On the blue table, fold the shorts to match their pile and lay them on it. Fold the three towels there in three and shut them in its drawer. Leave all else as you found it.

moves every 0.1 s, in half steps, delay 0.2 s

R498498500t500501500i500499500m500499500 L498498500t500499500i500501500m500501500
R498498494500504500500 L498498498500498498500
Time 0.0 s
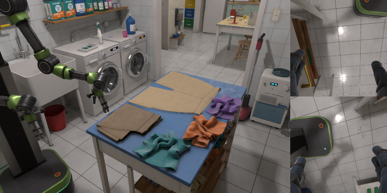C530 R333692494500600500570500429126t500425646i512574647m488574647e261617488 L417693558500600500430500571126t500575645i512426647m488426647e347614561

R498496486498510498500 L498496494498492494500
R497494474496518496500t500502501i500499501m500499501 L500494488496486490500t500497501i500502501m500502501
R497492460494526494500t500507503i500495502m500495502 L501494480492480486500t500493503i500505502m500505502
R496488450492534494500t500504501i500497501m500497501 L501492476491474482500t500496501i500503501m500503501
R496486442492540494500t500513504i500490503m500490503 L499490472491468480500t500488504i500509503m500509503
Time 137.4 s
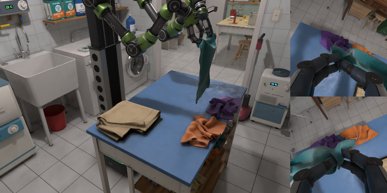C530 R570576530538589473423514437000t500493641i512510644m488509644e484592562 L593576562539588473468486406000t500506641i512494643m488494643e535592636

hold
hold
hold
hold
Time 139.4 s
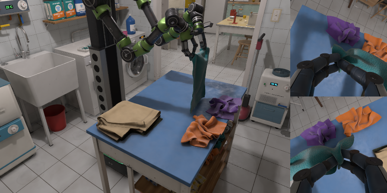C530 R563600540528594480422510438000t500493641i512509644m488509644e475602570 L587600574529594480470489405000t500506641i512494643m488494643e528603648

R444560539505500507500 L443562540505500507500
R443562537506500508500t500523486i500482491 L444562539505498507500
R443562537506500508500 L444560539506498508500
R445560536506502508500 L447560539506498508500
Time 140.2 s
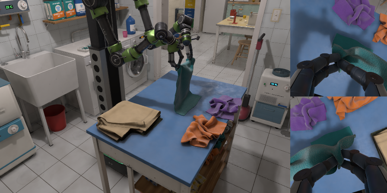C530 R546620552520597485421507439000t500493641i512510644m488510644e456614580 L570621586521597486472492404000t500506641i512494643m488494643e512614662

R445558536506504508500 L446560538505496507500
R445558536506504508500 L446560538506496508500
R445560536505504507500 L446560538506496508500m500517491
R445560536505504507500 L446560538504496509500
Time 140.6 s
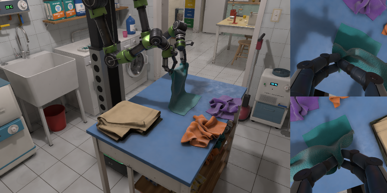C530 R536632559515598488419506442000t500493641i512510644m488510644e443618587 L560632593517598489475493403000t500506641i512494643m488494643e502618672

R446560538505504507500 L447560539503496508500
R445560536505504507500 L449560538503496508500
R445560536505504507500 L448560537505498507500
R446560535505502507500 L448562537
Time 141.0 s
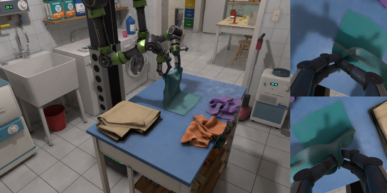C530 R527642565512599491417504444000t500493641i512510644m488510644e432619592 L551642599512599491477494403000t500506641i512494643m488494643e493619680

R446562535 L448562537503500505500
R446562535503500505500 L449562538503498505500
R446562535503500505500 L448562537503498505500
R446562535503500505500 L448562537503500505500
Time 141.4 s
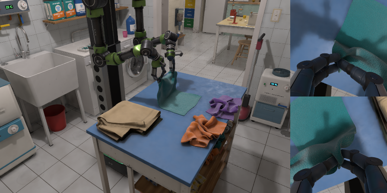C530 R519651570509599493417503445000t500493641i512510644m488510644e424620595 L544651604510599493478496403000t500506641i512494643m488494643e488620686

R448562537503500505500 L448562537503500505500
R448562537503500505500 L449562538503500505500
R446562535505500507500 L449562538503500505500
R446564535505498507500 L448564537503502505500
